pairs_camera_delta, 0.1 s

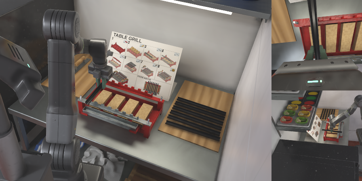R -173 -26 1362, -4 75 66, 91 29 -28, 19. Base. Camera 982, 6 -78 -62

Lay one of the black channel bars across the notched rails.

position x=+0 y=+3 z=+2 grip=-19 | base forward=+0 left=+0 turn_left=+0.0
